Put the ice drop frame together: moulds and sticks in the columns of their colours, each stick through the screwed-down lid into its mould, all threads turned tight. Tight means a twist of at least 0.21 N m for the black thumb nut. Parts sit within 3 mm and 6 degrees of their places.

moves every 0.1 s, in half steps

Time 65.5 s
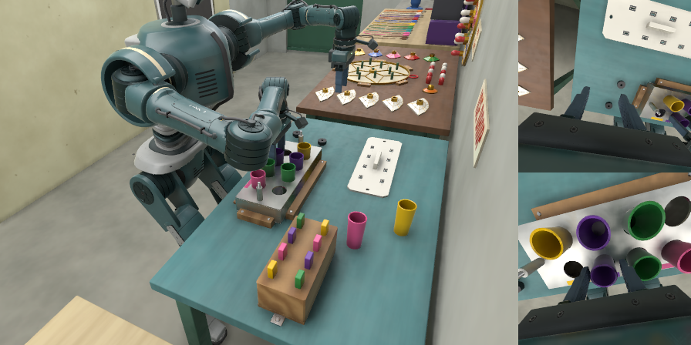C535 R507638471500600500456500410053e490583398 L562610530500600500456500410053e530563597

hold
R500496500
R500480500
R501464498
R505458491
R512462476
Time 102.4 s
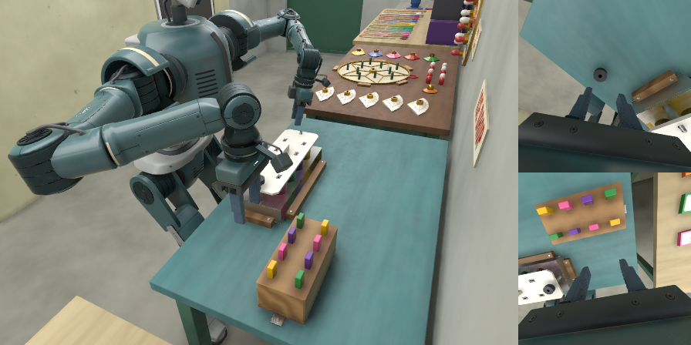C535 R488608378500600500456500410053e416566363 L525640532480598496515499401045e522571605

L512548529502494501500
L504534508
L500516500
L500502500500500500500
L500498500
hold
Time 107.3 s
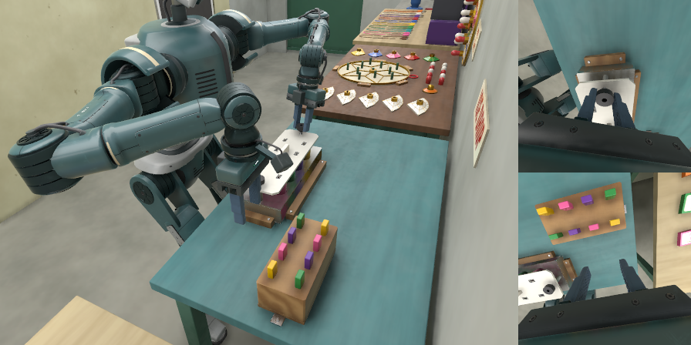C535 R488608378500600500456500410053e416566363 L526628495486598485571500430029e545567576

L500512500
L500510500
L500506500
hold
hold
L500500500
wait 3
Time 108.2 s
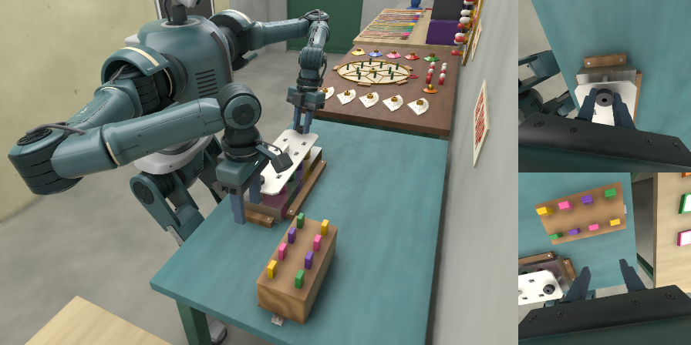C535 R488608378500600500456500410053e416566363 L526630495485598486571500430029e545568576

L500500500500500500511
hold
hold
hold
L500500500503500497500
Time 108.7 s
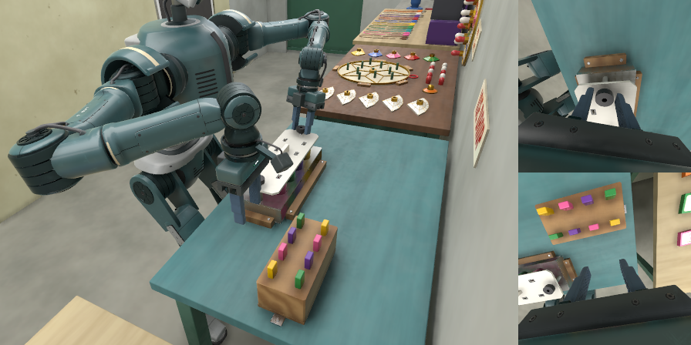C535 R488608378500600500456500410053e416566363 L526630495486598486571500430040e545568576

L503502500510500488500
L503504500516500482500
L500502500520500480500
L502500501517500483500
L502498501
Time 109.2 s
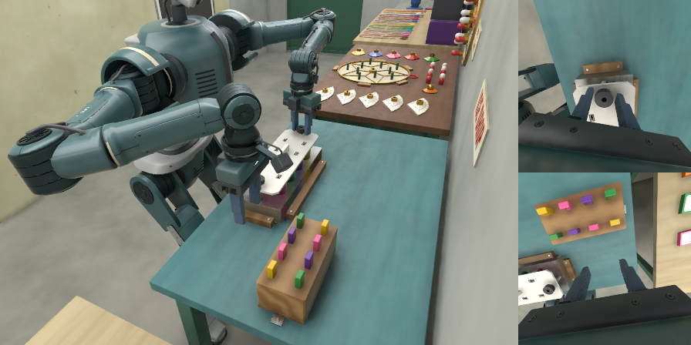C535 R488608377500600500456500410053e416566363 L526630495500600500571500429040e549566566

hold
hold
hold
R503502518500492500491
R504504538500484500500
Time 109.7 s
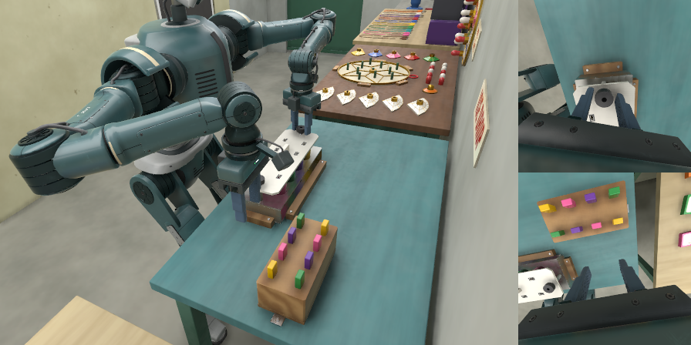C535 R488608380500600500460500409047e416566363 L526630495500600500571500429040e549565566

R506504555500474500500
R506506560502466501500
R506506560502464501500
R506506558501464498500
R506506555501464498500
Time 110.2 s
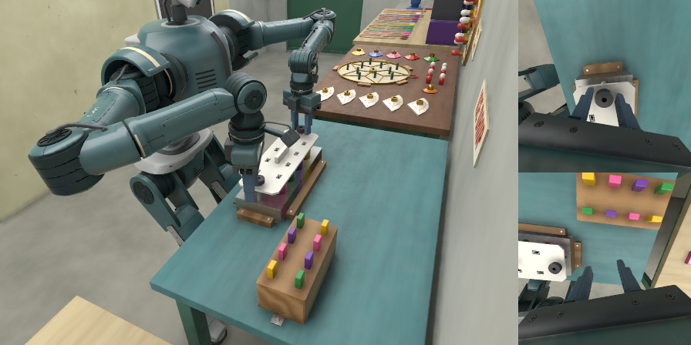C535 R490610396500600500490500400044e424566362 L526630495500600500571500429040e549565566

R507506553500464500500
R507508553500462500500
R506508552500462500500
R506508552502464501500e540494502
R504508554503464500500
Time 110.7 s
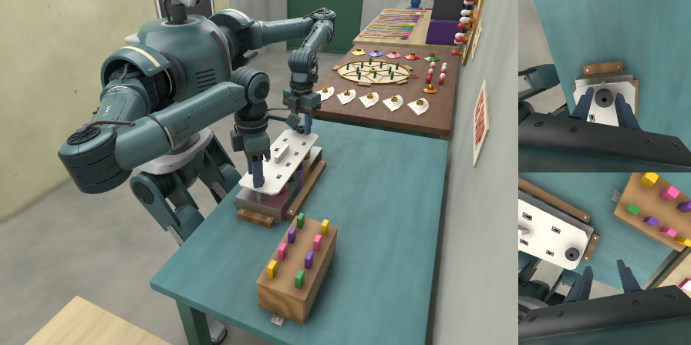C535 R492612411499600500525500403044e434566363 L526630495500600500571500429040e549565566

R505508556501464498500
R506512558500464500500
R508516559500466500500
R506520558500470500500
R503524539501478498500
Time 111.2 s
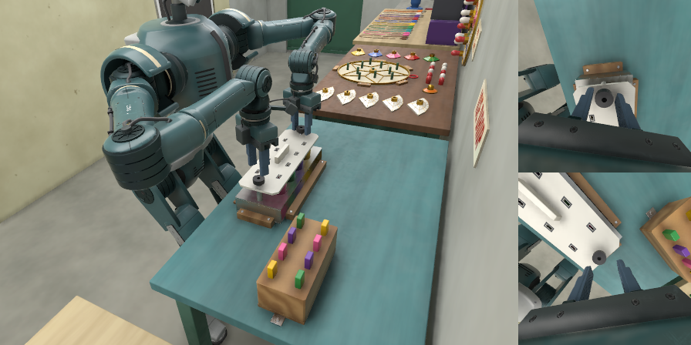C535 R493617426500600499554500416044e449568366 L526630495500600500571500429040e549565566

R501524517501490498500
R500516503
R500506500502500501500
hold
R500498500500500500500
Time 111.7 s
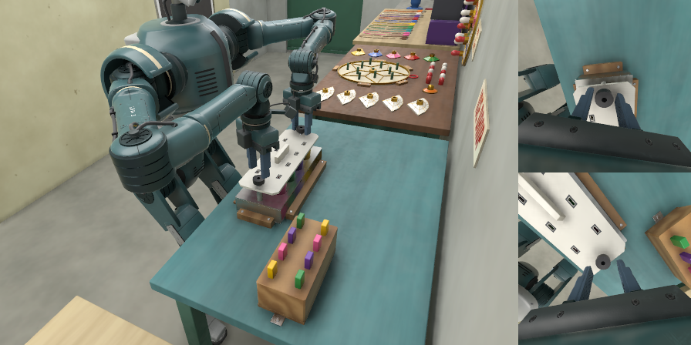C535 R493619427500600500556500417044e450569366 L526630495500600500571500429040e549565566

hold
R500500500
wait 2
R497518503
R496538505
R497542503
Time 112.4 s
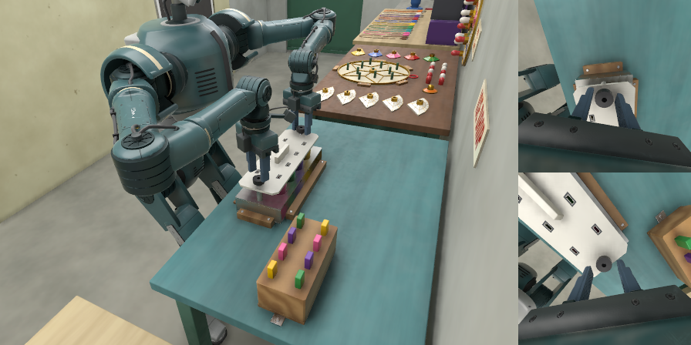C535 R493624428500600500556500417044e450572366 L526630495500600500571500429040e549565566

R499534502e500510500
R500520500
hold
hold
hold
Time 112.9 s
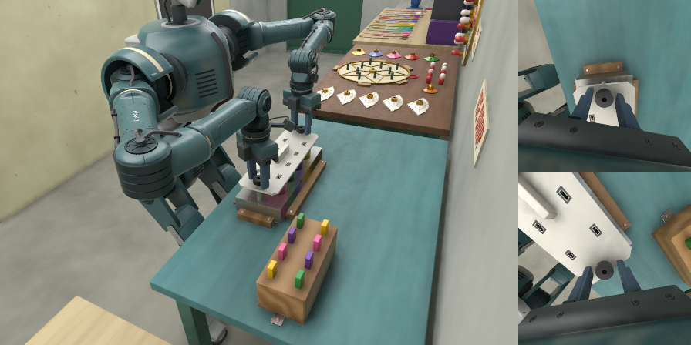C535 R493628428500600500556500417044e450573366 L526630495500600500571500429040e549565566

R500500500500500500481 L500500500500500500485
hold
hold
hold
hold
L501500498500500500495
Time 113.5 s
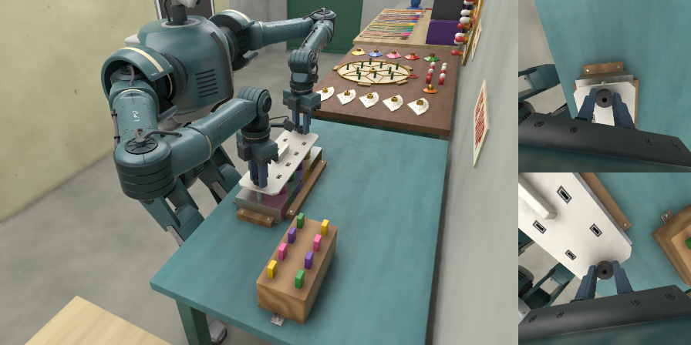C535 R493628428500600500556500417029e450573366 L526630495500600500571500429029e549565566

R500500500500508500495 L501500498500506500500
R500500500500544500500 L500502497500544500500
R500500500500584500500 L498502499500586500500e500494497
R500500500502602501500 L498502499500604500500
R502500501500604503500 L500502500503606500500
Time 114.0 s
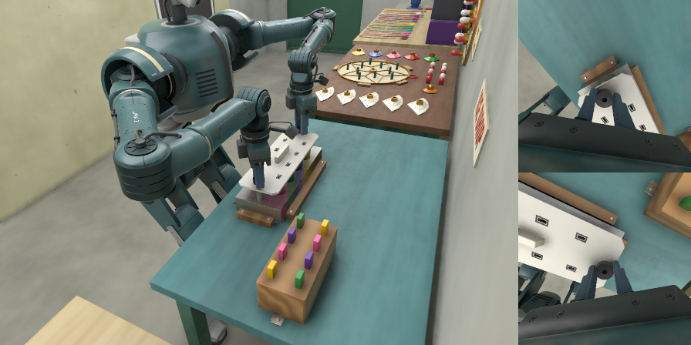C535 R493628428500600500507500400028e450574366 L526630495500600499526499403028e549565566

R502500501500606503500 L500502500503608500500
R502500501502608501500e498498499 L500502500503608500500
R502500501500606500500 L500502500503606500500e501492498
R502500501500606500500 L500502500504606501500
R502500501502606501500 L500502500504606501500
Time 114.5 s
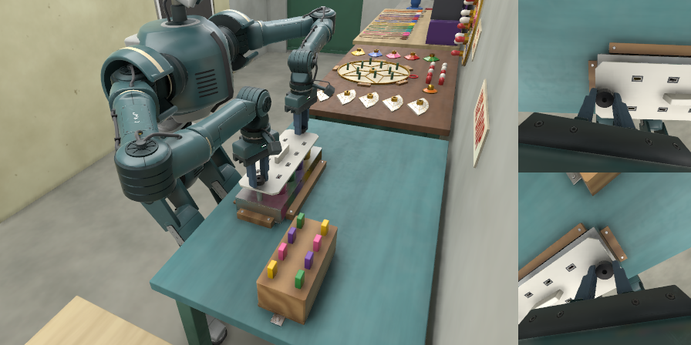C535 R493628428500600500420500440028e450574366 L526630495500600499432499426028e549564566

R502500501502606501500 L500502500503608500500
R502500501502606501500 L500502500503608500500e501494493
R502500501500606503500 L500502500503606500500
R502500501500606503500 L500502500503606500500
R502500501500608503500e503502503 L500502500503608500500
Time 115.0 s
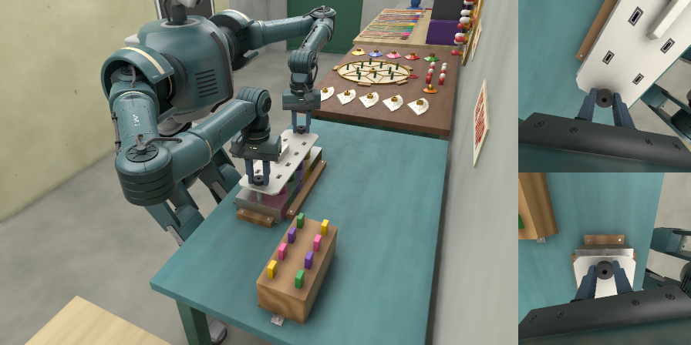C535 R493628428500600500407500536028e450576366 L526630495500600500402500519028e549564565

R502500501502606501500 L500502500503606500500
R503500500502606501500 L500502500502606501500
R503500500500606503500 L500502500502606501500e500496500
R503500500500606503500e504500501 L500502500502606501500
R502500501502606501500 L500502500503606500500
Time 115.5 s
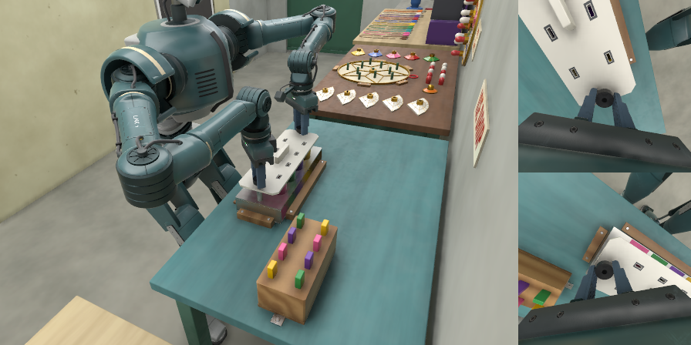C535 R493628428500600499480501598028e450577367 L526630495500600499463501593028e549563565

R502500501502606501500 L500502500503608500500
R503500500502606501500 L500502500504606501500e503496497
R503500500502606501500 L501502498503606503500
R503500500502606501500 L501502498502606501500
R502500501502606501500 L501502498503606500500e501494496
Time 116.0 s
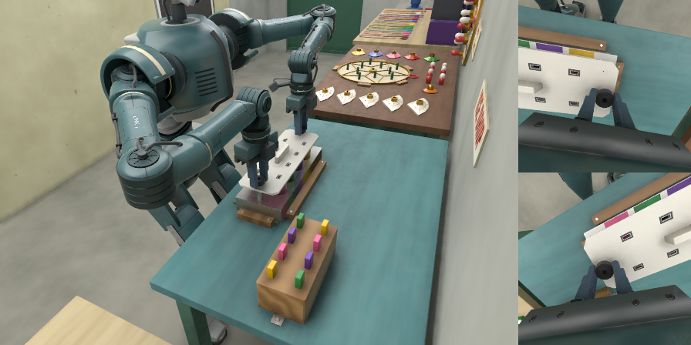C535 R493628428500600500572500570028e450579367 L526630495500600500559500581028e549563565

R502500501502606501500e502502501 L501502498503606500500
R502500501502604501500 L501502498503606500500
R500500500502604501500 L501502498502606501500
R500500500500598503500 L501502498502598501500
R500500500500562503500 L501502498500562500500
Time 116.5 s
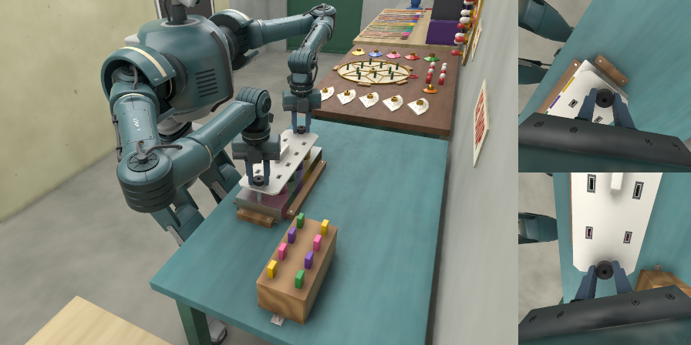C535 R493629428500600500598500479028e450580367 L526630495500600500600500495028e549562565

R502500501500522500500 L501502498500522500500
hold
hold
L500500500500500500500
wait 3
R500500500502498501511 L500500500500500500511
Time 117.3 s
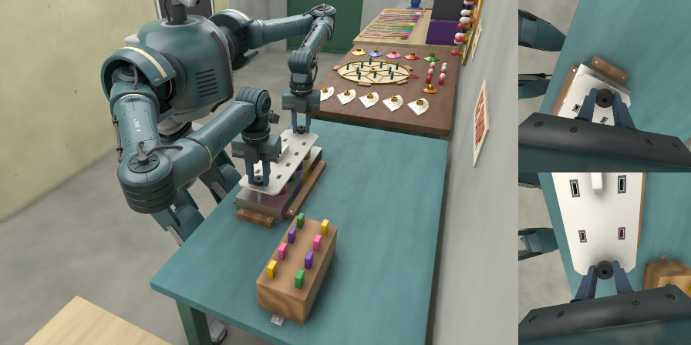C535 R493629428501600499595499469028e450580367 L526630495500600500599500485028e549562565

hold
hold
hold
R500500500500496500500 L500500500500496500500
R500500500500462500500 L500500500500460500500
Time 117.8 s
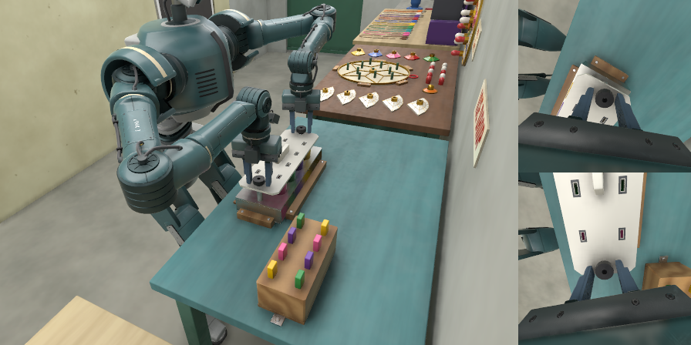C535 R493629428500600500596500471039e450580367 L526630495500600500599500486039e549562565

R502500501498420499500 L501500498498418499500
R502500501498398499500 L501502498498396499500
R500500500500390500500 L500502500498390499500e500500497
R500500500501392498500e498490499 L500500500498392499500
R501500498501390498500 L500498500498390499500
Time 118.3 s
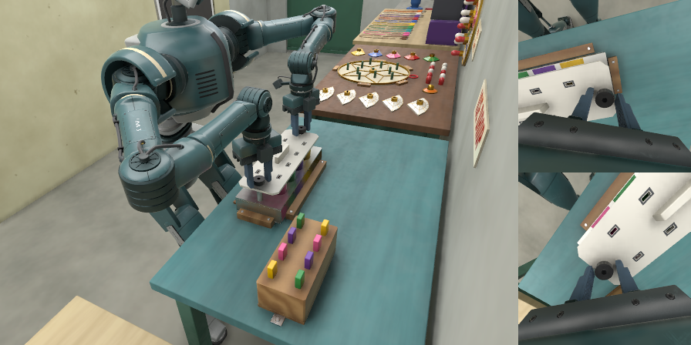C535 R493629428500600500582500558039e450579367 L526630495500600500571500570039e550563565

R500500500500392497500 L500500500497392500500
R500500500500392497500 L500502500499392502500
R500500500498390499500 L500500500500390500500
R500500500500390500500 L500500500498390499500e500498500
R500500500500390500500 L500500500498390499500
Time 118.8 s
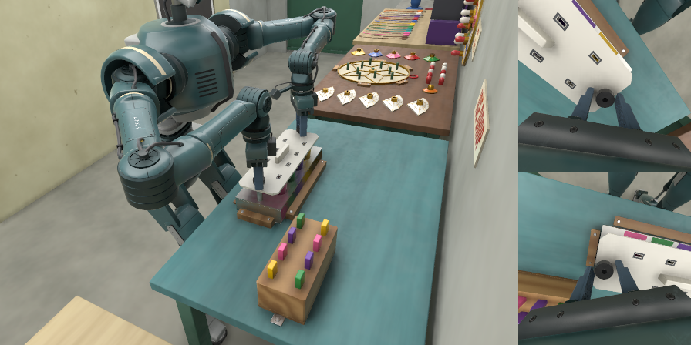C535 R493629428500600500492500600039e450578367 L526630495500600500476500597039e550564565

R500500500501392498500e500490500 L500500500498390499500
R500500500501392498500 L500500500498392499500
R500500500500390497500 L500500500498390499500
R499500502500390497500 L500500500499390502500e498500499
R500500500500390500500e501492498 L500500500497390500500
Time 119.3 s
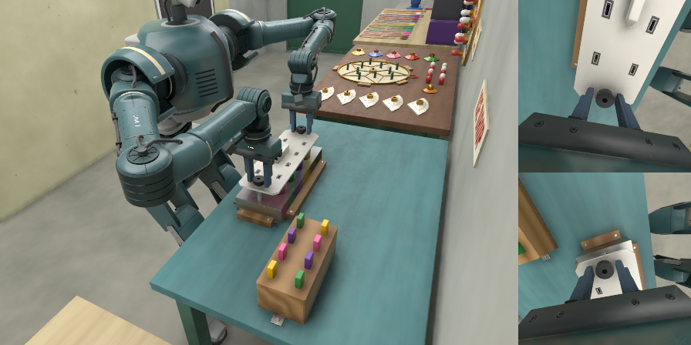C535 R493629428501600500410501544039e450577367 L526630495500600500404500529039e550565565

R500500500500390500500 L500500500498390499500
R500500500501392498500 L499500502498392499500
R499502502501390498500 L500500500500390500500
R500500500500390500500 L500500500499390502500
R500500500498390499500e503492500 L500500500497390500500
